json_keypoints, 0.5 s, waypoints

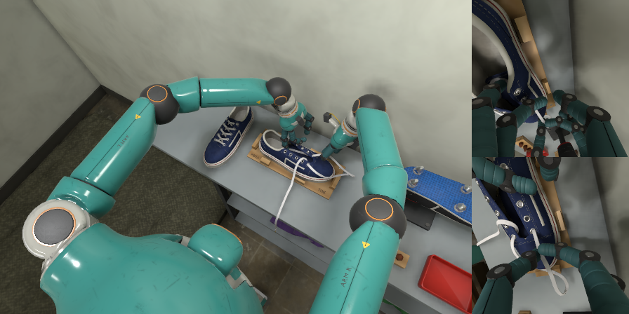R 581 -96 864, -17 18 -97, 95 -24 -21, 14, tips 0 -17 146, 12 -8 134, -12 37 146. L 599 0 882, 17 -34 -92, 92 -27 27, 37, tips 0 12 145, 12 -71 148, -12 -12 146. Base. Camera 144 -131 1693, 31 31 -90, 54 -84 -10
{"right": {"points": [601.5, -117.7, 980.6, 564.6, -91.6, 868.1, 597.1, -99.9, 860.8], "thumb": [0.0, -16.6, 145.8], "index": [11.5, -7.7, 133.7], "middle": [-11.5, 37.4, 146.5]}, "left": {"points": [578.1, 40.7, 993.0, 625.2, -8.1, 890.0, 572.9, 7.2, 874.5], "thumb": [0.0, 12.4, 145.3], "index": [11.5, -71.1, 147.6], "middle": [-11.5, -11.6, 146.3]}, "base": [0.0, 0.0, 0.000]}

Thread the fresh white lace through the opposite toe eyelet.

{"right": {"points": [602.5, -119.4, 982.1, 566.2, -93.4, 869.5, 597.7, -101.4, 862.3], "thumb": [0.0, -15.7, 145.6], "index": [11.5, -8.4, 133.2], "middle": [-11.5, 38.0, 146.5]}, "left": {"points": [578.7, 41.5, 993.0, 626.0, -7.5, 890.2, 573.8, 7.8, 874.5], "thumb": [0.0, 12.7, 145.8], "index": [11.5, -71.8, 147.4], "middle": [-11.5, -11.8, 146.4]}}
